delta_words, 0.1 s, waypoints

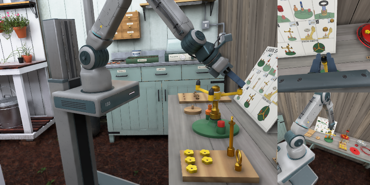R 353 193 799, 72 68 -11, -14 -2 -99, 15. Base. Camera 365, -2 25 97, 100 7 0

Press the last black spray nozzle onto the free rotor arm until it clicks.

R down 8 tipleft 1 close 15 B500500500
